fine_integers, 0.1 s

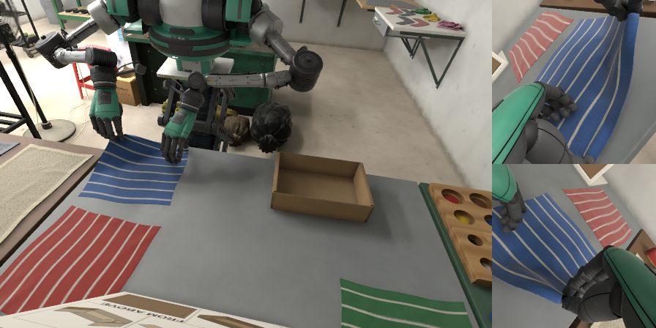R 461 -90 872, -2 -2 -100, 92 38 -2, 0, tips 15 38 125, 21 52 126, 3 48 126, -13 47 122, -28 49 109. L 433 77 822, 0 0 -100, -94 33 1, 63, tips 15 -8 125, 21 -86 125, 4 -86 126, -13 -87 122, -27 -88 109. Base. Camera 1071 385 1357, -76 -10 -65, -17 98 5
46073,-8978,87235,-17480,-26073,370,0,1466,3799,12535,2086,5240,12616,294,4843,12634,-1255,4699,12172,-2786,4921,10942,43334,7718,82236,18196,-25569,-61,6266,1476,-799,12466,2130,-8574,12511,416,-8556,12558,-1267,-8661,12195,-2712,-8849,10889,0,0,0

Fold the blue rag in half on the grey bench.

46076,-8976,87235,-17481,-26073,370,0,1711,5976,11663,1971,4043,12165,431,4193,12292,-1254,4717,12170,-2784,4949,10939,43360,7717,81580,18199,-25572,-49,6281,1462,-741,12496,2135,-8580,12508,420,-8562,12553,-1273,-8667,12191,-2718,-8818,10914,-1,-9,-1
